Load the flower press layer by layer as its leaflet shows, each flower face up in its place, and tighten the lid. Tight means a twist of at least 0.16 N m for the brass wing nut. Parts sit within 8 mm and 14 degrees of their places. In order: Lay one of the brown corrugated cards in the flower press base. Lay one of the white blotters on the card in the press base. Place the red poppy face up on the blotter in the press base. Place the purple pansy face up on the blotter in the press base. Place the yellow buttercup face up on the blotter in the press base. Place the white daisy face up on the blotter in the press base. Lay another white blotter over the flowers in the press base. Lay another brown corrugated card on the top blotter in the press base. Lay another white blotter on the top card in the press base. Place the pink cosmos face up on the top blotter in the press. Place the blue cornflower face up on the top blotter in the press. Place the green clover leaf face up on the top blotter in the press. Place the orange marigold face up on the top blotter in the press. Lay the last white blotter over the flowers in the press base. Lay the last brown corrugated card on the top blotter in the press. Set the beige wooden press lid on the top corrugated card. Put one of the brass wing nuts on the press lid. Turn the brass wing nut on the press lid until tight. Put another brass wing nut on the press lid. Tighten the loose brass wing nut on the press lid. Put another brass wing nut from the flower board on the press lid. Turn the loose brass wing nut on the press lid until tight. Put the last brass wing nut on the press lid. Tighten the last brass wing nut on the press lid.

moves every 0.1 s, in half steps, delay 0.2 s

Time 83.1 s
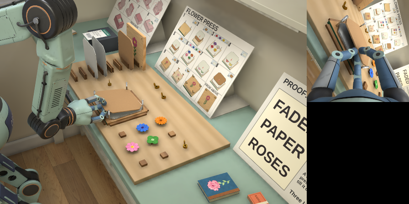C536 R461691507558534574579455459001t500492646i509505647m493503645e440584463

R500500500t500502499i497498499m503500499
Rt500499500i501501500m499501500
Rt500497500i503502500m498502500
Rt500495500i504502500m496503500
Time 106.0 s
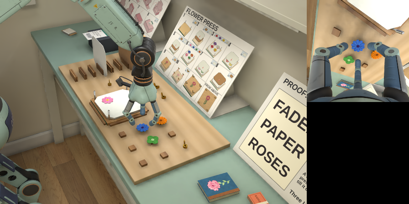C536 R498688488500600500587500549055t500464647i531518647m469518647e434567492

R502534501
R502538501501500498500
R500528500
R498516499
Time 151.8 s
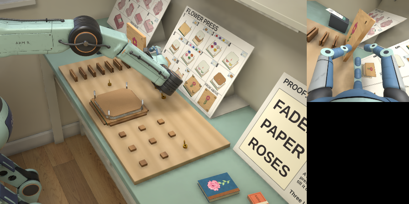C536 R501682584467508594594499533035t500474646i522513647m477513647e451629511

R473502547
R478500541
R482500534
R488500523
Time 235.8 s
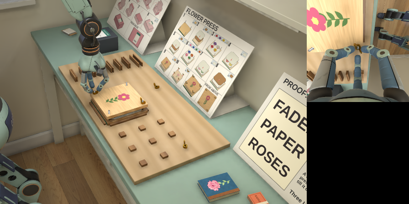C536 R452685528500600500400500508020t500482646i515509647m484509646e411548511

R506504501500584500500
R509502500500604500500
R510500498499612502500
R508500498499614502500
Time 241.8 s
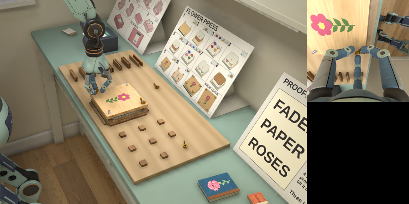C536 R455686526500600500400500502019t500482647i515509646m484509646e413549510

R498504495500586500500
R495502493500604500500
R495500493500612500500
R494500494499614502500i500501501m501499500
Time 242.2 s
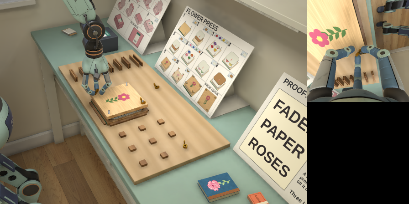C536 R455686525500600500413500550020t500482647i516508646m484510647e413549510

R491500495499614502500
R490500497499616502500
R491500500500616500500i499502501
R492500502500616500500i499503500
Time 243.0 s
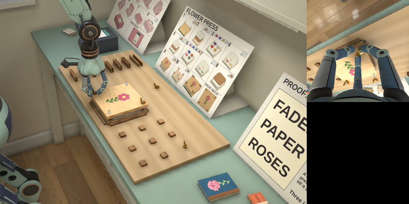C536 R452686524500600500563500578020t500482647i516507647m484509647e412548510

R498500508499614502500
R500500509499614502500
R502500510500616500500
R504500509500616500500m502499499
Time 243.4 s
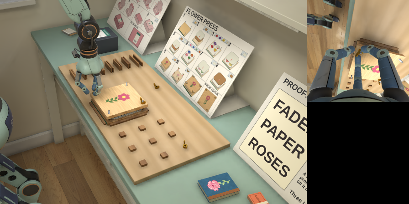C536 R451686526500600500600500504019t500482647i515508647m484509647e411548510

R505500507500614500500
R506500506500614500500
R509500505500614500500i500504501
R509500505500616500500
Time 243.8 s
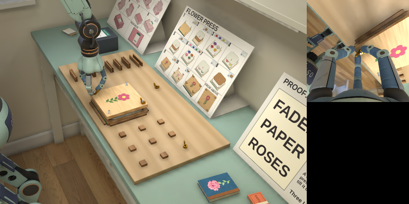C536 R452686528500600500568500426019t500482647i515509646m484509646e412549511

R508500502500616500500m502498500
R507502499499616502500
R509502496499616502500i500502500
R509500496500612500500i500501500
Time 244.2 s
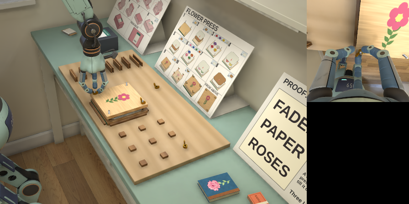C536 R453686528500600501487501401020t500482647i515510647m484509647e413549511

R506500497500594500500
R504500497500568500500
R501498498498512499500
R497492501498458499500i500500499m501498499
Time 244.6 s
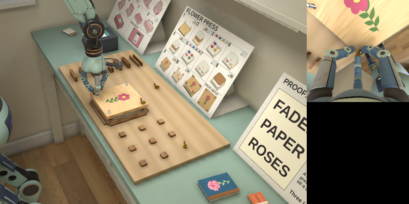C536 R455686527500600501423500436020t500482647i516510647m485509647e413550511

R495488504500418500500
R493484505500394500500i500499500
R492484502500388500500i500499500m499501500
R494486499502386501500i500499500
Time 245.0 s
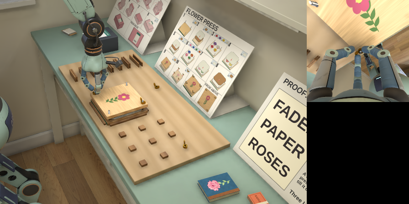C536 R454685528500600500452500413019t500482647i516510646m486508646e411548511

R495494497502386501500i500499500
R496498495500386500500
R497500496501384498500
R496500498501384498500
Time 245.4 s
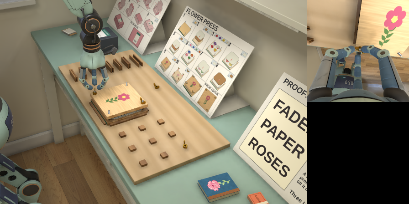C536 R453682528500600500534500406020t500482647i516509647m485509647e409547510

R497500496500384500500
R499500497500384500500
R501500498500386500500
R501500498500386500500
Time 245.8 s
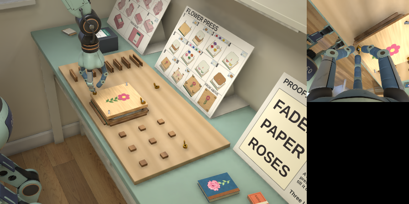C536 R452682527500600500594500466020t500482647i516509647m485509647e409547510

R500500500500386500500
R500500500500388500500
R498500499500384500500
R498500499502386501500
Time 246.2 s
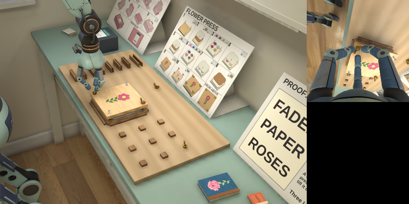C536 R452682527500600500588500548020t500482647i516509647m485509647e409547510

R496500498502386501500
R496500498501386498500
R496500498501386498500
R497500496500386500500
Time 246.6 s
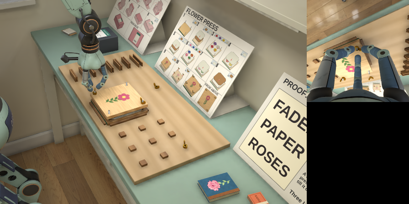C536 R452682526500600500520500598020t500482647i516509647m485509647e409546509

R497500494500386500500
R497502494501386498500
R501506494501386498500
R504510493500390500500
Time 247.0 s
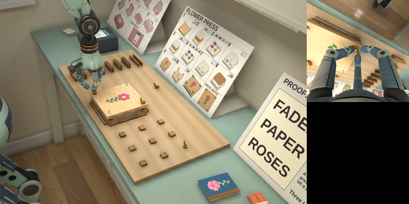C536 R451682526500600500439500579020t500482647i516509647m485509647e408546509

R506514494500406500500
R505516496500428500500
R501512498500458500500
hold
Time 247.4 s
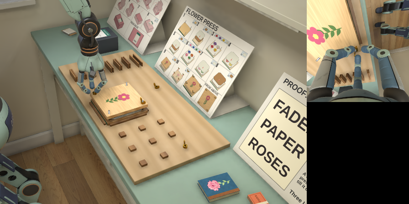C536 R452685524500600500401500516020t500482647i516509647m485509647e411548509

hold
hold
R499502502500528500500
R496506503500560500500
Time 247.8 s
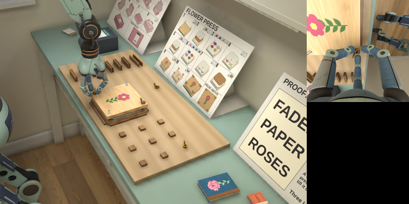C536 R452686524499600500400499504020t500482647i516509647m485509647e411548509

R495504504500586500500
R496502507500604500500
R497500510498614499500
R497500510499616502500
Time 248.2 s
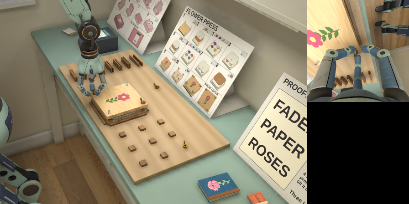C536 R451687525500600501414500551020t500482647i516509647m485510647e412548510

R500500509499616502500m498499500
R502500508500616500500
R505500507500616500500
R506500506500616500500
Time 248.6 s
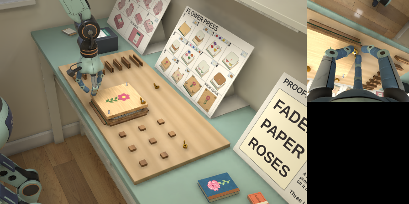C536 R451687527500600500483500599020t500481647i516509647m485510646e411549511

R506500506499614502500m498498501
R509500505499616502500t500501499
R510500503500616500500
R509500500500616500500t500502499
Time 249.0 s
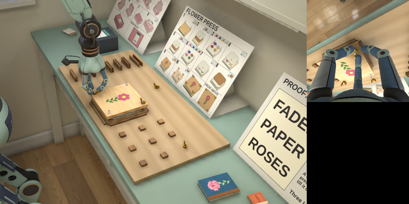C536 R452687528500600500564500577021t500481647i516509647m485510647e412549511

R508500498500614500500
R506502497500614500500
R507502495500616500500
R506500494500614500500t500502499
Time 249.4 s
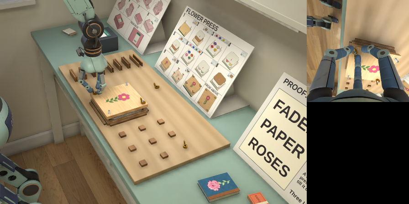C536 R454687528500600500600500501021t500481647i516509647m484509647e413550511

R505500491500616500500t500502499
R503500490499616502500m499499499
R500500491499616502500
R499500493500616500500
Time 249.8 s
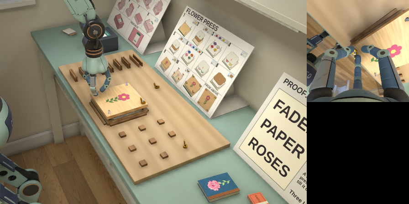C536 R455687526500600500565500424020t500482646i516509647m484509647e414550510

R497500494500614500500
R495500493500616500500m500498500
R494500494497616501500
R493500496499612502500
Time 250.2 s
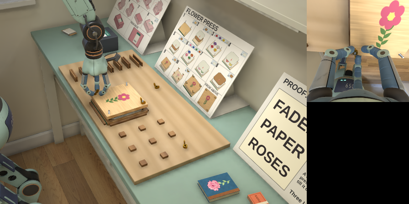C536 R455687525500600501485501401020t500482646i516509647m484510646e413550510

R493500496500594500500
R495498497500568500500t500501500m499497500
R499496502500514500500
R504492502500458500500
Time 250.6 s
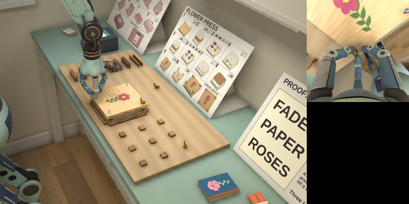C536 R453687524500600501421500439020t500482646i516509647m484509647e413549509

R505486503500418500500t500501500
R507484504500396500500t500499500m500498500
R506486506500386500500m501501500
R503488506501386498500
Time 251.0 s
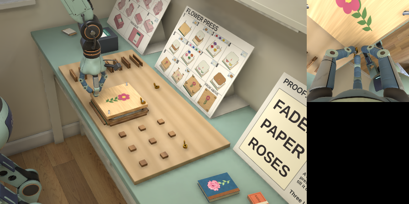C536 R454685524500600500449500414019t500483646i516509647m483507647e411548509

R502492505501386498500m501502500
R500498504500384500500
R498500504500384500500
R498500504500386500500
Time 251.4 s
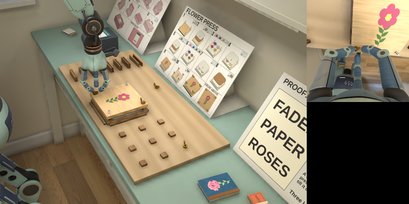C536 R455682525500600500531500405020t500482646i516509647m484509647e410547509

R498500504500386500500
R498500504502386501500
R499500502502386501500
R500500500501384498500
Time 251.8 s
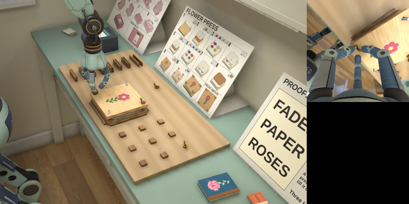C536 R454683526500600500593500462020t500482646i516509647m485509647e410547509

R500500500501386498500
R499500502500386500500
R499500502500386500500
R501500503500386500500
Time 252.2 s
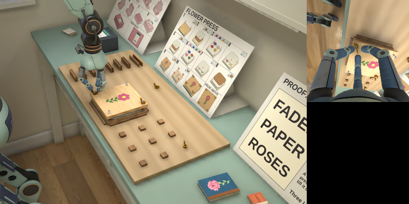C536 R454683526500600500589500546020t500482646i516509647m485509647e410547509

R501500503500386500500
R500500504501386498500
R500500504501386498500
R498500504500386500500
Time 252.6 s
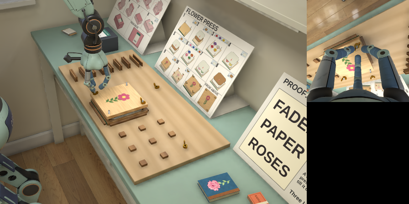C536 R454683527500600500523500597020t500482646i516509647m485509647e410547510

R497500505500386500500
R495500504500386500500
R494504503500386500500
R493510501501390498500
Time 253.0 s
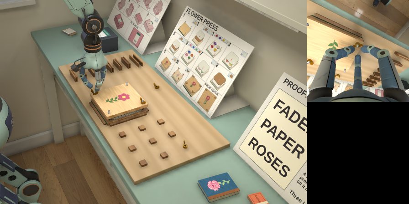C536 R454683528500600500441500581020t500482646i516509647m485509647e410547510

R494516499501404498500
R494518499500428500500
R496512500500460500500
hold
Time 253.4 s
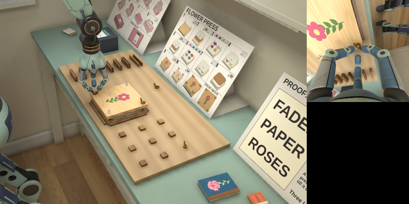C536 R452686528500600500401500513020t500482646i516509647m485509647e411549511

hold
hold
R503502499500528500500
R504506500500558500500
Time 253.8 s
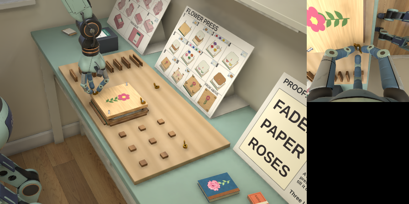C536 R452686528500600500400500507020t500482646i516509647m485509647e411549511

R506504501500576500500
R508502502499584502500
R507500499499590502500
R505500498500586500500
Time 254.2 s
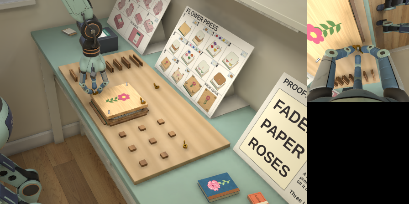C536 R453687528500600500413500549020t500482646i517509647m485509647e413550511

R504502497500566500500t500499501i497500499
R502502496500544500500i495501499
R499502497500536500500i493501498
R499502497500532500500i491501498
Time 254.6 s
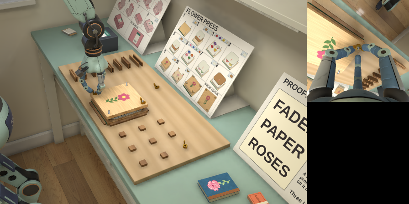C536 R455687528500600500452500588022t500483646i521508648m485509647e413550511

R500500500500492500500i490501498
R497500501i488501497
Ri487501497
Ri487501497
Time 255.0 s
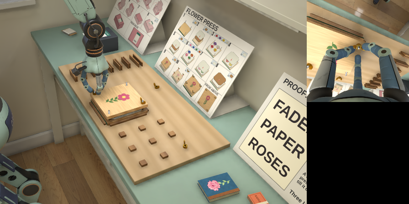C536 R455687528500600500458500591023t500483647i521508648m485509647e413550511

Ri486502496
R500500500500504500500i486502496
R499500497500512500500t500498501i485502495
R499500497500518500500i484502495
R499500502500494500500i483502494
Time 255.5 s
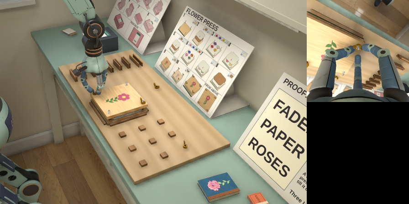C536 R455686528500600500458500591022t500482647i520508648m485509647e413550511

Rt500498500
Ri483501494
Ri484501494
R502500501
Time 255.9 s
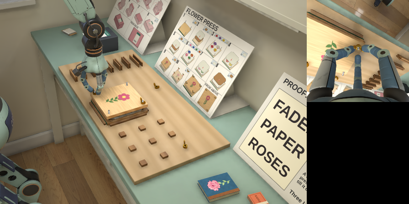C536 R455686528500600500457500590021t500482647i517510647m485509647e413550511

R502500501500506500500i484500493
R502500501500514500500i484499493
R502500501502518501500t500499501
R500500500500500500500
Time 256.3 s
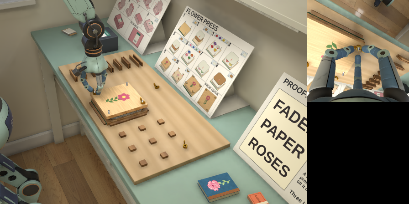C536 R455687528500600500459500591021t500481646i517510647m485509647e413550511

Ri483499492
Ri483498492
hold
Ri483497492
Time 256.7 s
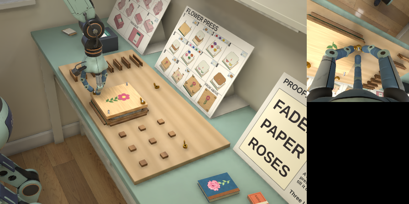C536 R455687528501600500460501592021t500482647i516510647m485509647e413550511

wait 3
Rt500500501i483496492
Rt500500501
Rt500501500
R502500501500494500500t500500499
R499500502500484500500
R498498504502470501500t500498499i485497492m498501500
R498496504502452501500t500498500
